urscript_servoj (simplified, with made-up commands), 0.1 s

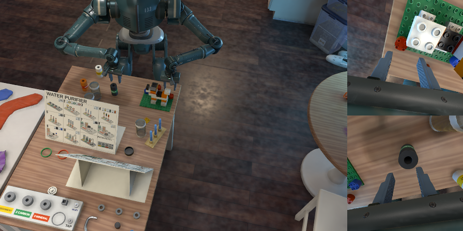R joints 65 41 -77 120 -108 96 91, 369 -134 111, 0 0 -100, -28 -96 0, 42. L joints 61 49 -74 115 69 -92 -126, 401 195 85, 1 0 -100, -13 -99 0, 48. Torso joints 376. Base. Camera 1680 146 1567, -58 4 -81, 1 100 4
right: servoj([1.1422, 0.7241, -1.3404, 2.0925, -1.8794, 1.6693, 1.5954])
right: rq_move(157)
left: servoj([1.0572, 0.8597, -1.2847, 1.9985, 1.2122, -1.5987, -2.1915])
left: rq_move(143)
set_torso([0.376])
set_base([0.000, 0.000, 0.0000])

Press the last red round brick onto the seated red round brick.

left: servoj([1.0329, 0.7925, -1.2830, 2.1415, 1.1326, -1.6914, -1.7127])
